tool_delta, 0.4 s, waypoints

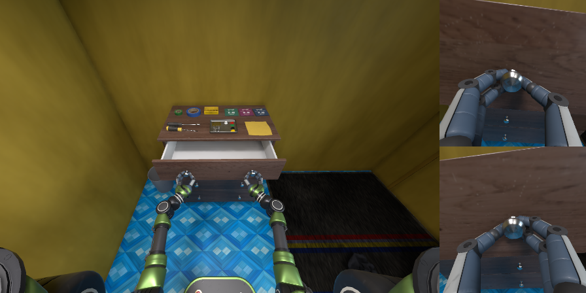R 197 734 540, -3 4 100, 100 1 3, 9, tips 0 -16 143, 12 15 144, -12 5 145. L -201 734 535, -2 4 100, 100 0 2, 10, tips 0 16 144, 12 -15 145, -12 -7 144. Base. Head 0 43. Camera 778, 0 68 73, 100 0 0

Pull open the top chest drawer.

R501501461500500500491t500520491i500485495m500488494 L501498457500500500490t500480491i500515494m500512494 B500500500 E499500
